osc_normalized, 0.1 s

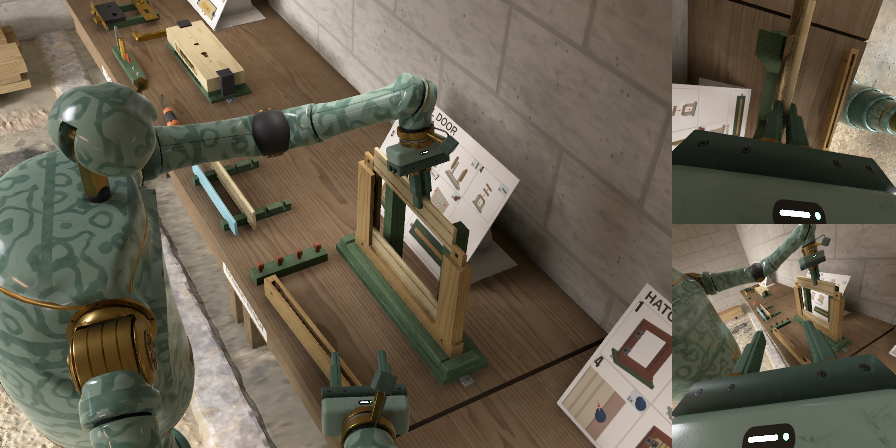R 387 -295 420, 16 97 -16, 99 -17 -1, 54. L 625 149 318, 7 -27 -96, -97 -26 0, 7. Base. Camera 187 -1024 1323, 17 74 -65, 98 -22 0

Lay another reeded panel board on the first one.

[0.000, 0.000, 0.000, 0.000, 0.000, 0.000, 0.02, 0.002, 0.001, -0.020, 0.000, 0.000, 0.000, 1.00, 0.000, 0.000, 0.000]
